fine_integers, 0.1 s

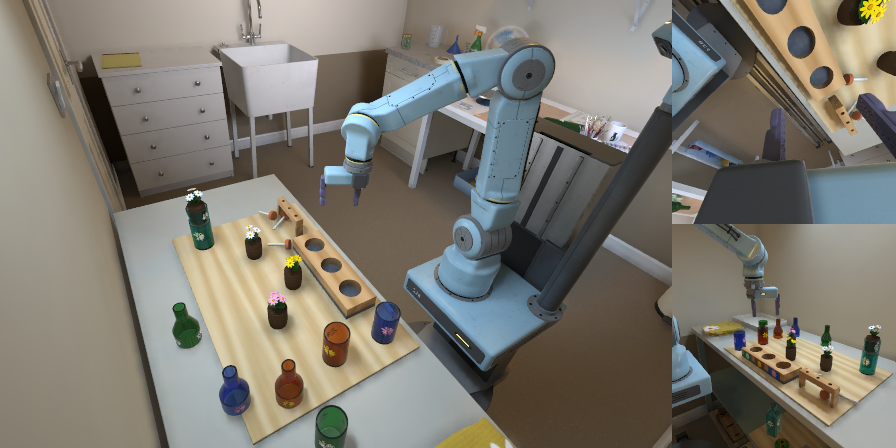R 337 -200 241, 6 4 -100, 91 -41 4, 72. Base. Camera 790 405 762, -44 -65 -62, -85 52 6
33688,-20045,24059,-26396,-16991,-1056,7199,0,0,0

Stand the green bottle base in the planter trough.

36564,-15530,23355,-26620,-16151,-1623,7199,0,6,0
